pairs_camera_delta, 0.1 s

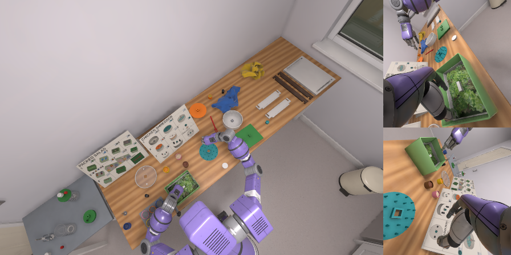R 107 81 1357, -20 -15 97, -88 45 -11, 32, tips 16 14 124, 15 79 126, 6 44 74, -10 40 66. L -104 440 1262, -26 34 90, -59 69 -43, 33, tips 15 -14 124, 15 -80 126, 6 -43 74, -10 -40 66. Base. Camera 1471, -9 -39 -92

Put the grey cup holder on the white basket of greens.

R: position x=+0 y=+0 z=+0 thumb thumb_x=+0 thumb_y=+0 thumb_z=+0 index index_x=+0 index_y=+0 index_z=+0 middle middle_x=+0 middle_y=+0 middle_z=+0 ring ring_x=+0 ring_y=+0 ring_z=+0 | L: position x=-35 y=+29 z=-15 rotation rx=-4.8 ry=+1.6 rz=-4.1 grip=-1 thumb thumb_x=+0 thumb_y=+1 thumb_z=+0 index index_x=+0 index_y=-1 index_z=+0 middle middle_x=+0 middle_y=+0 middle_z=+0 ring ring_x=+0 ring_y=+0 ring_z=-1 | base forward=+0 left=+0 turn_left=+0.0
